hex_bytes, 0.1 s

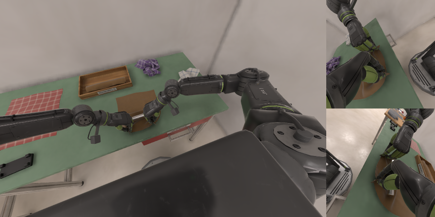R -55 541 258, 2 100 -9, -97 -1 -26, 0, tips 14 45 123, 20 56 126, 2 49 127, -13 47 122, -27 49 109. L -178 540 206, 6 100 -7, -90 2 -44, 0, tips 14 -38 125, 21 -50 126, 2 -47 126, -12 -47 121, -28 -49 110. Base. Head -20 58. Camera 1429, 0 85 53, 100 0 0

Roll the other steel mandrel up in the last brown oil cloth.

7E57FB7DB7F68357FDFFF8008008008008008008008008008008008008008008007D87FF7CE8198327EEFFF800800800800800800800800800800800800800800800800800800800800
